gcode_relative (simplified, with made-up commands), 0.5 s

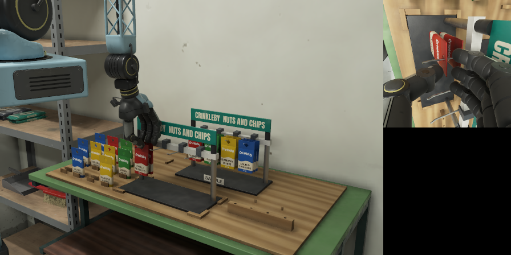R 519 225 202, 30 7 -95, 93 22 31, 11, tips 0 -18 176, 30 16 178, 0 17 178, -30 16 178. Camera -186 -925 614, 60 75 -26, 78 -62 0

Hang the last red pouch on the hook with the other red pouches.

G91 G1 X-41.9 Y62.3 Z23.7 A-0.2 B1.3 C1.0 S18.4
M100 (thumb) 0.0 -3.6 -0.2
M100 (index) 0.0 4.3 0.6
M100 (middle) 0.0 2.6 0.1
M100 (ring) 0.0 4.4 -0.2
